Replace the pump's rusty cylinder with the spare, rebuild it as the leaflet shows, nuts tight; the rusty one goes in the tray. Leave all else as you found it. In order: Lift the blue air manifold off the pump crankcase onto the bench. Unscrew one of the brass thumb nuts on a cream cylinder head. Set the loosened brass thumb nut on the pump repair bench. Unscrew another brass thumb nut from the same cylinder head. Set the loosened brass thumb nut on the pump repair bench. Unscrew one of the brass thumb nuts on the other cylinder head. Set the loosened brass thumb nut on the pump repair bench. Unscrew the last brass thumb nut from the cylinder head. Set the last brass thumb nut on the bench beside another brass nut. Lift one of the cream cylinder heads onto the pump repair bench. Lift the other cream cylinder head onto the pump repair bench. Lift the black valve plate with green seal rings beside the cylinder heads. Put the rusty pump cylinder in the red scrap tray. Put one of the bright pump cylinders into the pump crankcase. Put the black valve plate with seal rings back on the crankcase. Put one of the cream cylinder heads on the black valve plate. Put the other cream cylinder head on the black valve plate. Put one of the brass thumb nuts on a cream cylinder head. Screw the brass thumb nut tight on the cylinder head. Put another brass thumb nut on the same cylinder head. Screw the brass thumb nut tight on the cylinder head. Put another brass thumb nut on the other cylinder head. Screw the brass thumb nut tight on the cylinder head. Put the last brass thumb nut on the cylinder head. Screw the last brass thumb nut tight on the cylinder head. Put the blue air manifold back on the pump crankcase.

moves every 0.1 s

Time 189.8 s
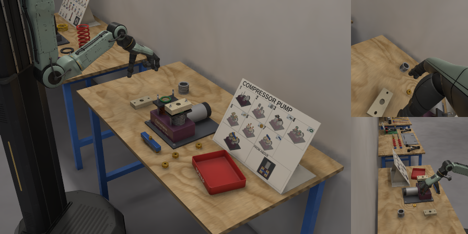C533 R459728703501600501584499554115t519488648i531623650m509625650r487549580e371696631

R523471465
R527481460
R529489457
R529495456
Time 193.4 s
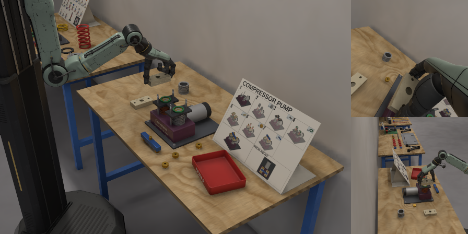C533 R476724677500600499584500554099t520498650i531616651m508616650r487552567e376696635

R479530533
R483539526t500523502
R489545516
R494549509
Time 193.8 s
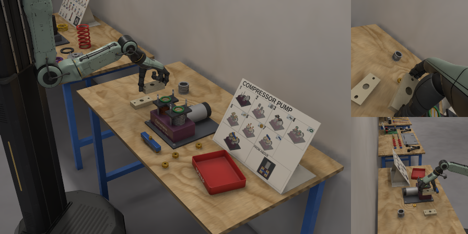C533 R469742687500600499584501554099t520498650i530616651m508616650r487552567e370696632

R497551504
R499551501
R500549499
R501545499
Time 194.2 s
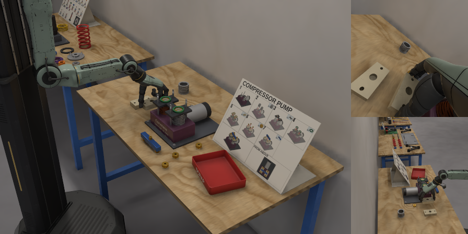C533 R469764688499600499584501555099t520498650i530616651m508616650r487552567e369696631

R501535499
R501525499t500520501i499488501m500490500
R501514498t500509501i500495501m500495500
R500506499t500499500i500501500m500501500
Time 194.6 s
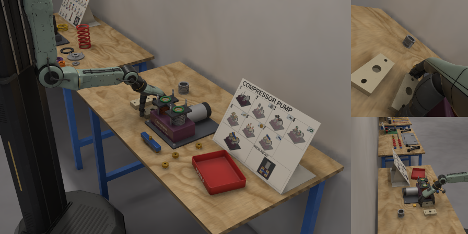C533 R469774688500600500584500554100t520497650i531616651m508616650r487552567e371696632

hold
Ri500501500m500501500
R500501499t500500501i500501500m500501500
Rt500499500i500502500m500502500
Rt500497499i500503500m500505500
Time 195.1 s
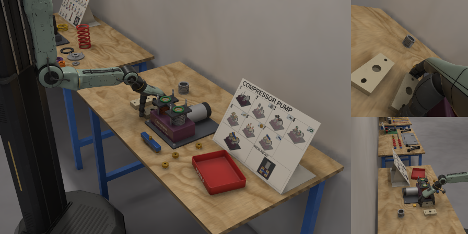C533 R469774688500600500584500554106t519494649i531620650m508619650r487552567e371696632

Rm500504500
Rt500498500m500503500r500499502
Rt500497500i500501500m500502500r500498506
Rt500497500i500502500r500497507
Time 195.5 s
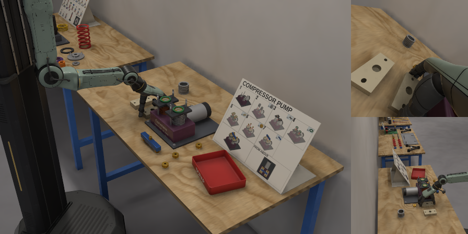C533 R469774688500600500584500554113t519491649i531622650m508623650r487550571e371696632

R500498500r500499506
R500490500t500498500r500499506
R500482500i500502500m500501500
R500475500r500499504
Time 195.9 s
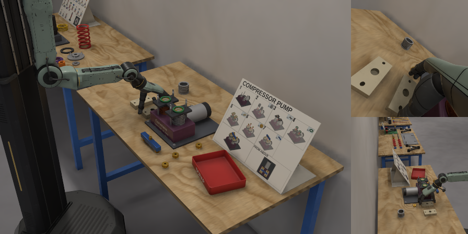C533 R469769688500600500584500554115t519489648i531625649m508624650r487549578e370696632

R499471500t500505501i500496501m500499500
R500469500t500508501i500492501m500495500
R501469500t500511501i500491500m500491500
R501469500t500511499i500495498m500489499
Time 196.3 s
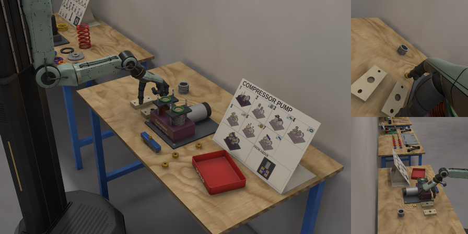C533 R469755688500600500584500554098t520498649i530613652m508618650r487548579e368696631

R500469500t500509500m500489500
R500470500t500509500i500497499m500489500
R501470499t500509500i500494500m500489500
R503470497t500511500i500491500m500489500
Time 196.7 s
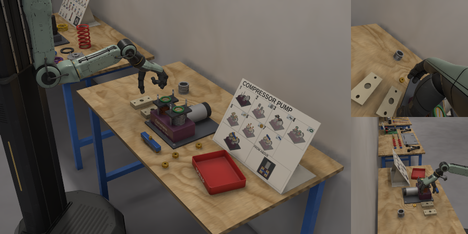C533 R469741687500600500584500554077t520510649i530607650m508604650r487548579e368696631

R504470494t500509500i500489500m500489500
R506471492t500509500i500489500m500489500
R508473489t500509500i500489500m500489500
R510476485t500508500i500489500m500495500
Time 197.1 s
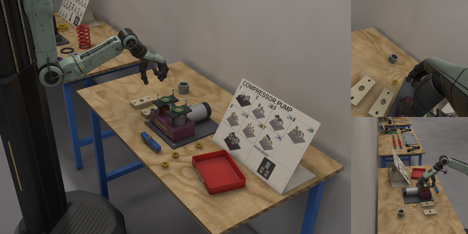C533 R472729683500600500584500554052t519521649i530594650m508590650r487548579e371696633

R512479482t500502500i500495500m500496500
R514482480t500502500i500496500
R515486478t500503499i500498499m500496499
R516489476t500499500i500499500m500499500
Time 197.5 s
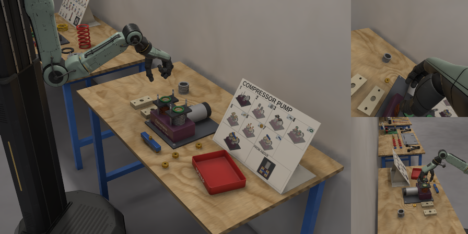C533 R478722674500600500584500554043t520525649i530588650m508587650r487548579e377696635

R516493475t500501500
R517495475
R517498474t500501500i500499500
R517499474
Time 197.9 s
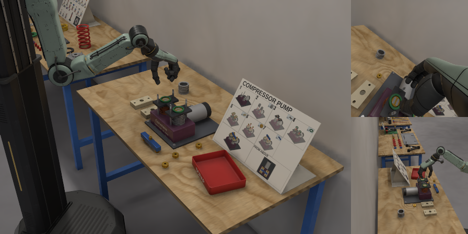C533 R485720662500600500584500555044t520525649i530588650m508587650r487548579e383696635

R516501475
R517503475
R515508478
R510518486
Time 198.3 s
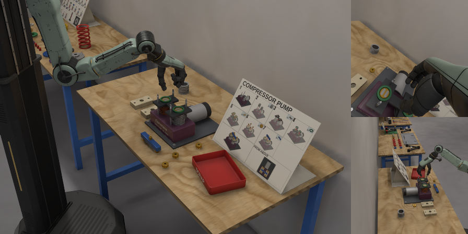C533 R492723652500600500584500555044t520525649i530588650m508587650r487548579e389695634

R504527493
R500530498
R499531500
R500531500
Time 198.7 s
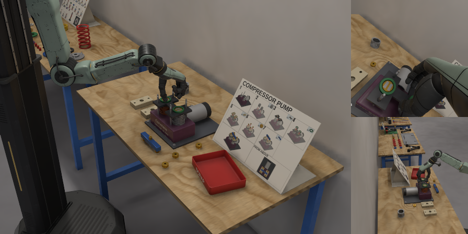C533 R493736651500600500584500554044t520525649i530587650m508587650r487548579e386695634

R500529500t500503500i500497500m500497500
R500524500t500506500i500494500m500494500
R499518500t500509500i500491500m500491500
R499509500t500511500i500489500m500489500
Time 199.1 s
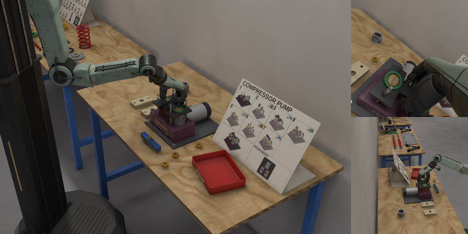C533 R493746651500600500584500554030t520531649i530581650m508581650r487548579e385696634

Rt500503499i500498499m500498499
Rt501509497i500496498m500496497r500501498
Rt502519494i499492497m499493496r500500496
R500497500t502523493i499489497m499490496
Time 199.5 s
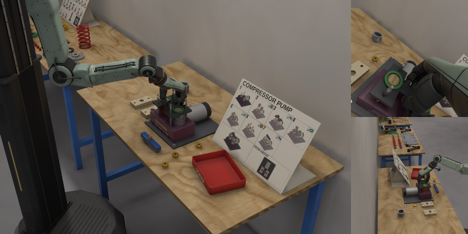C533 R493746651500600500584500554025t520535648i531579649m508579649r487549577e384696634

R500489500t502521493r500500497
R500479501t502522493i498488497m500488496r500500497
R501466500r500500497
R500457500i498487497r500500497
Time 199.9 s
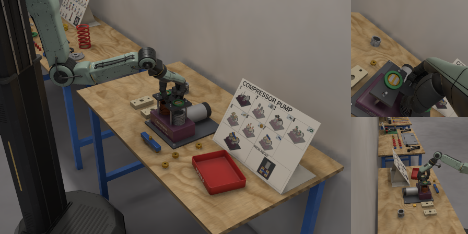C533 R493735651500600500584500554024t520535648i530579650m508579649r487548573e385696634

R499453501r500501497
R496457505
R489470517r500501497
R480483530
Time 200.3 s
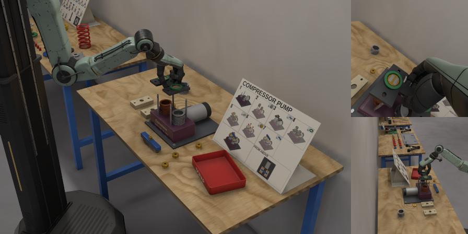C533 R489720656500600500584500554024t520535648i530579650m508579649r487550570e388695634

R473493540
R471497545r499501498
R470499546501499500500
R470502545
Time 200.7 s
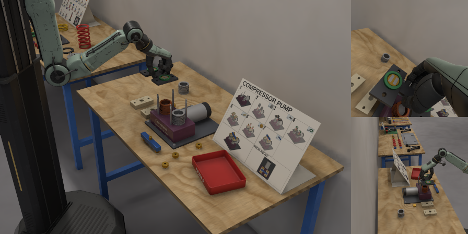C533 R477719676500600499584500555024t520535648i530579650m508579649r486551567e379696635

R470508544
R472515542
R475525537
R479535531
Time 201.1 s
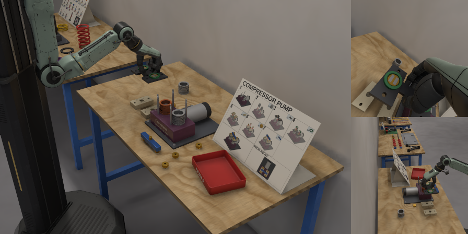C533 R465728694500600499584500555024t520535648i530579650m508579649r486551567e372696632

R485545521
R492551512
R496554505501499500500
R499553501
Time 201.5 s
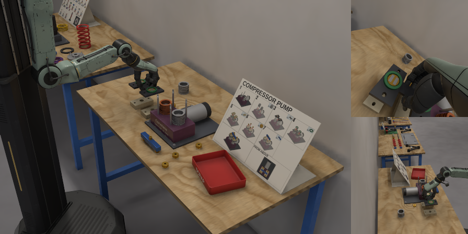C533 R462751699500600499583500556024t520535648i530579650m508579649r486551567e369696629

R500552500
R500547499
R500534499
R501521499t501514496i499492497m499493497r500501500
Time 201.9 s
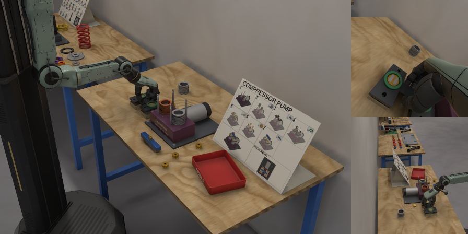C533 R461769699500600500583500556024t520535648i530579650m508579649r486551567e369696630

R501511499t500503499i500498499m500498499r500501500
R501504499t500499500i500501500m500501500r500499500
Rr500499500
Ri500501500m500501500
Rt500500499i500501500m500501500
Rt500497500i500504500m500504500
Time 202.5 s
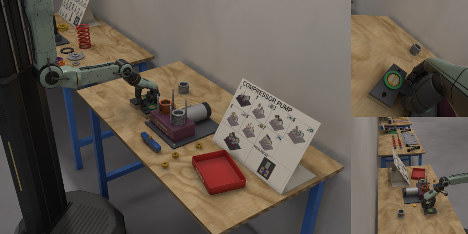C533 R462771699500600500583500556029t520533648i530580650m508580649r486550567e370696630

Rt500492500i500508500m500507500r500499505
Rt500491501i500507500r501499506
Rt500494500r500500508
R500497500t500498500i500501500r500499507
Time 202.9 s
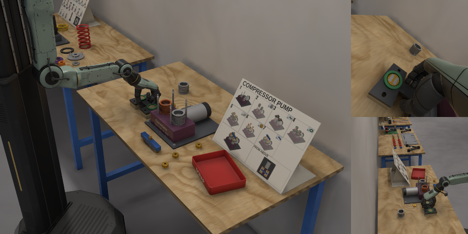C533 R462771699500600500583500556044t520524648i530588650m508587649r486549573e370696630

R500490500t500497500i500503500m500504500r500499506
R500480500500501500500t500494500i500506500m500507500
R499466500500506500500t500490500i500510500m500510500
R500454499500511500500t500490500i500510500m500510500r500500501
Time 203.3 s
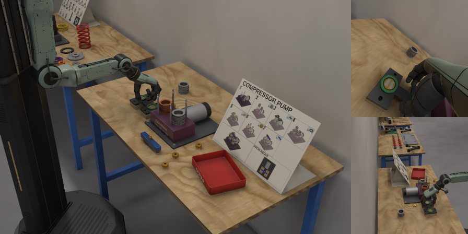C533 R462762699501600500585499552056t519519648i530593650m508594650r486548579e368696629

R500448499500514501500
R502447496499516501500
R506448491499517501500
R511452484499517501500
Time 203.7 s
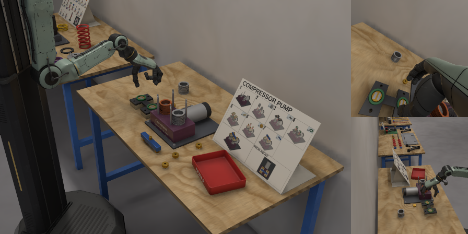C533 R463739697500600501595499531069t519512648i530600650m508600649r486548580e369696629

R517459475499517500500
R523467467500517500500
R527477461500517501500
R529487457499517501500
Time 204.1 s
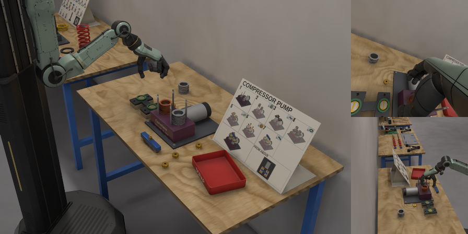C533 R472724683500600501600500506069t519512648i530600650m508600649r486548580e373696633

R530495455498518500500
R528501457499517500500
R523511465499515500500
R516522476499513499500
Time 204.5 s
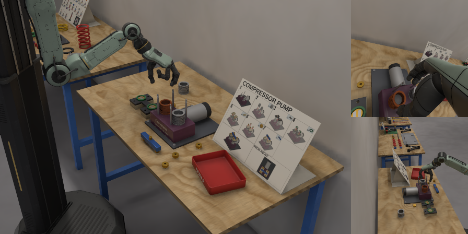C533 R483725665499600501598501481069t519512648i530600650m508600649r486548580e378696635

R508533488499507499500
R502540496499503500500
R500543500
R500540500499500499500t500504500i500498500m500498500
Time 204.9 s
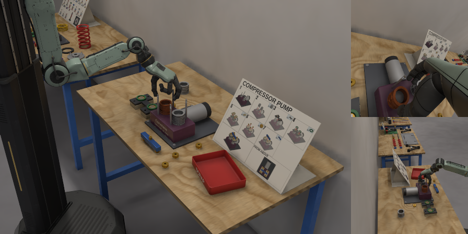C533 R486741662499600500597501474069t519512648i530600650m508600649r486548580e376696635

R500531500t500508500i500494500m500494500
R499521500t500511500i500491500m500491500
R499510500t500511500i500489500m500489500
Rt500499500i501500500m500501500
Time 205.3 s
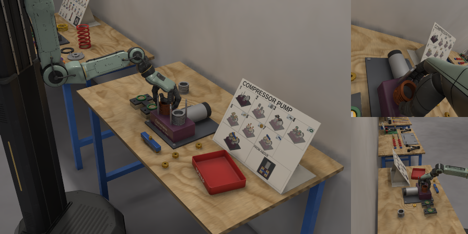C533 R485750662500600500597500474052t520521648i530592650m508592650r486548580e375696634

Rt500504500i500500499m500501500r500500499
Rt501514498i499496499m500496499r500500496
R501498500t502526495i499487498m499487497
R501490500r500500496
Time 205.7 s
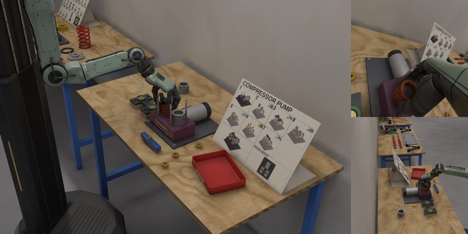C533 R485750662500600500597500474049t520523648i530591649m508591649r486548576e375696634

R501479500t502525494i499486498m500488497r500500497
R501468500r500500497
R501460500r500501497
R500457500r500501497
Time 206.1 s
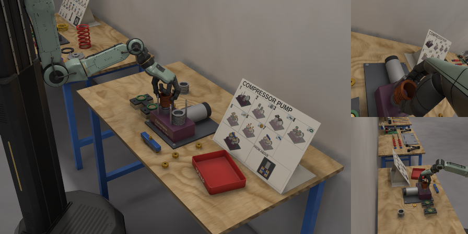C533 R486738662501600500597499474048t520524648i531590650m508590649r486549573e376696635

R500457499
R501456499r500501497
R503459495
R510470483500501501500
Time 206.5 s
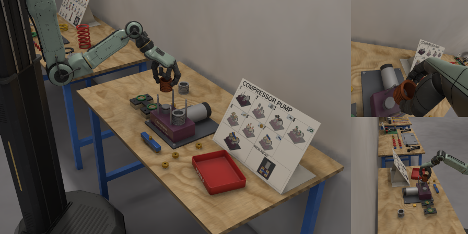C533 R486719661501600500597499474048t520524648i531590650m509590649r486550569e381696636

R518483471500502501500r500501498
R524493460500502501500
R527497455500502500500
R528499453499503499500
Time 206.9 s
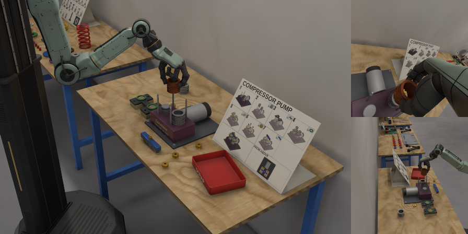C533 R496715645500600501596501471048t520524648i531590650m509590649r486551567e389695637

R527500453499503499500
R527499453499503500500
R528499454499503500500
R528499454500502499500
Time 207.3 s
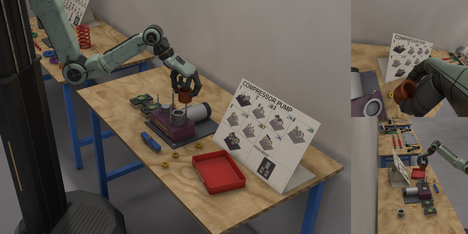C533 R508715624499600500594501467048t520524648i531590650m509590649r486551567e400693633

R528500453500502499500
R527500453499503499500
R527499453499503499500
R528500454499503499500
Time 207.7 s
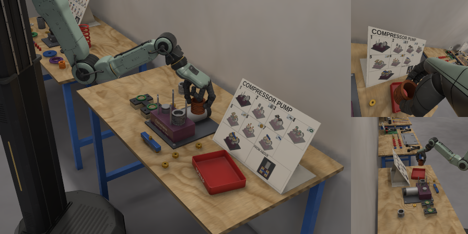C533 R520715603499600501593501464048t520524648i531590650m509590649r486551567e412689626

R528502455
R527508455499502499500
R525516457499503499500
R522528463499503499500
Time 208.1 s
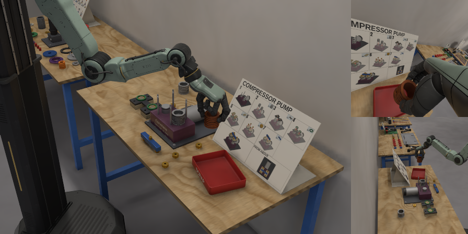C533 R531719583499600501592501461048t520524648i531590650m509590649r486551567e423683618

R518537471499503499500
R513546480
R508550488499502498500
R503552495499503499500
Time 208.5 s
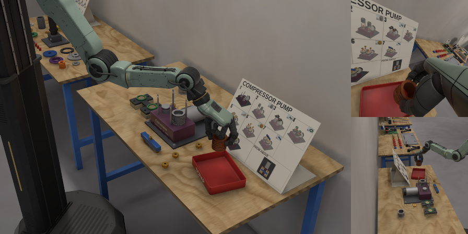C533 R537738573499600501591501457048t520524648i531590650m509590649r486551567e428679613

R501547500499503499500
R500534502
R500521503
R500509502500500499500
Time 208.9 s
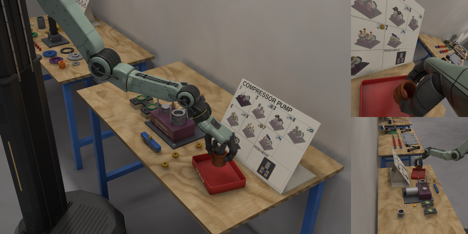C533 R538754572499600500589500455048t520524648i531590650m509590649r486551567e431677613

R500503501
hold
hold
R500504501
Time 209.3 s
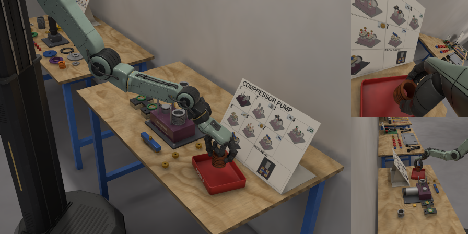C533 R538754572500600500589500455048t520524648i531590650m509590649r486551567e431677613

R499508501
R499509500
R500511500
R500518500
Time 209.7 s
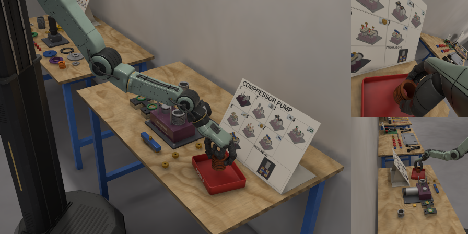C533 R538759573500600500589500455048t520524648i531590650m509590649r486551567e432676612

R500523500
R500520500
R500514500t501518496i499490498m499491498
R500508500t500506499i500497499m500497499
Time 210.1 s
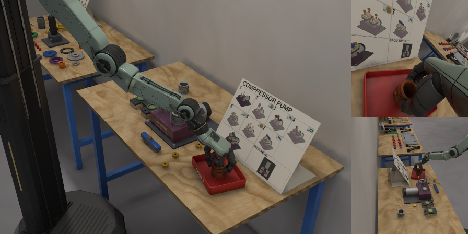C533 R538767573500600500589500455048t520524648i531590650m508590649r486551567e436673610

R500503500t500499500i500501500m500501500
hold
Ri500501500m500501500
R500501500t501500500i500501500m500501500
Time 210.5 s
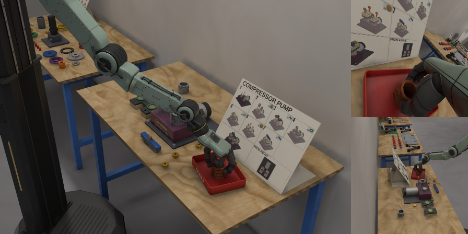C533 R538768573500600500589500455052t520522648i531592650m508592649r486551567e437672610

Rt500498500i500503500m500503500
Rt500492500i500507500m500507500r500499503
Rt500488500i500509500m500509500r500499506
Rt500492500i500506500m500506500r500499506
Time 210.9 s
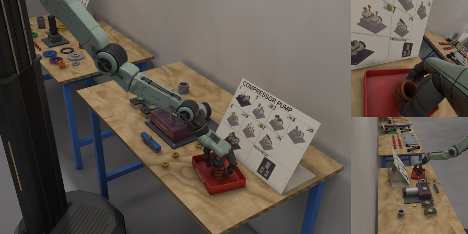C533 R538768573500600500589500455064t520515649i531598650m508598649r486550570e437672610

Rr500499507
R500499500r500499506
R500492500r500499505
R500483500r500499503
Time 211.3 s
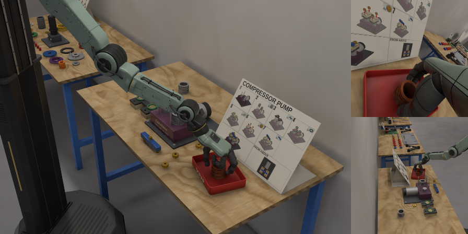C533 R538767573500600500589500455071t520511648i531601650m508601649r486549578e436673610

R499472501500498500500
R499463501500495500500
R499458503500494500500
R499454507500493500500
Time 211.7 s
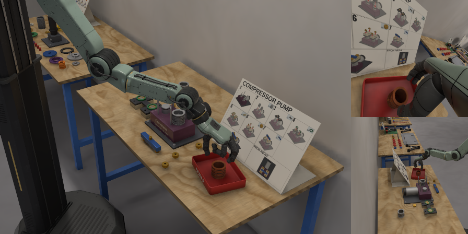C533 R537752573501600500592499460071t520511648i531601650m508601649r486548579e429678613

R498453514500493501500
R496456525500492501500
R493463535501492501500
R492472543501492501500
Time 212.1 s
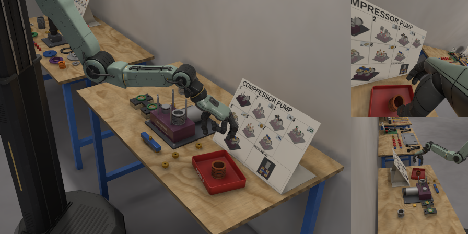C533 R536733583501600500596499471071t520511648i531601650m508601649r486548579e424682617

R491483549500492501500
R491492553500492501500
R490497554501492501500
R490500554501492501500
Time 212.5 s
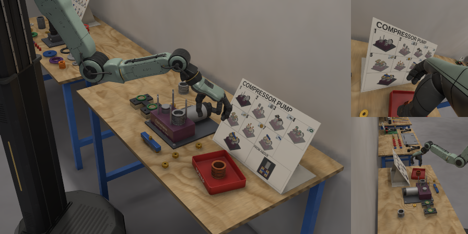C533 R532727606501600499598499482071t520511648i531601650m508601649r486548579e418686625

R490501554501492501500
R491501554501492500500
R490501553501492500500
R490500553501492501500
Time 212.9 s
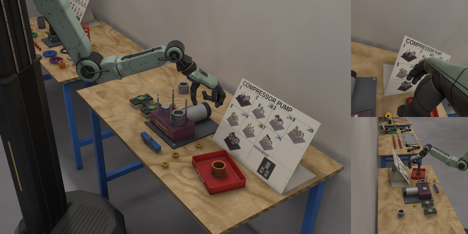C533 R527727629501600499600499494071t520511648i531601650m508601649r486548579e413689632

R490500553501493501500
R491500553500493500500
R490501553500492500500
R490500553501492500500
